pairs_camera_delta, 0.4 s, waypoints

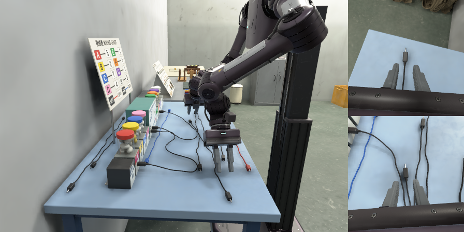R 101 -23 1295, -8 63 77, 99 -5 14, 28. L 158 163 733, 6 97 -25, -99 3 -10, 28. Base. Camera 462, 0 -95 -31

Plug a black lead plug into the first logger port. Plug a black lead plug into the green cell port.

R: position x=-5 y=+6 z=+37 rotation rx=-0.1 ry=-0.4 rz=-0.1 grip=-9 | L: position x=+1 y=+14 z=-4 rotation rx=-0.1 ry=+0.7 rz=+0.1 | base forward=+0 left=+0 turn_left=+0.0
